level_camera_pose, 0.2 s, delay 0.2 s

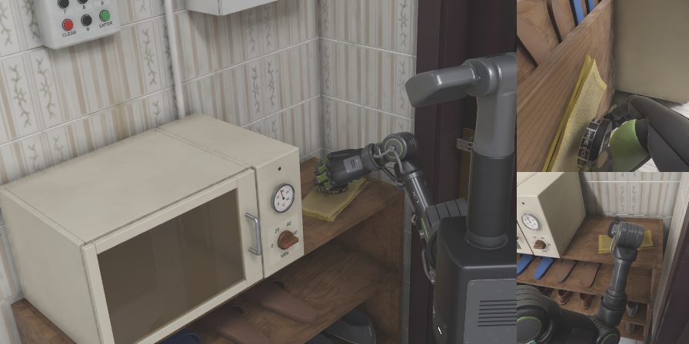R 131 794 1545, -25 63 74, -95 0 -32, 65, tips 16 7 114, 25 88 113, 6 88 114, -11 82 111, -28 83 97. Camera 1081, -3 44 90, 100 7 0
R533699636475563574405500468065t500500500i500500500m500500500r500500500l500500500

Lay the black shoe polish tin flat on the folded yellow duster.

R533702636475563574405500468050t501518500i500491501m500494500
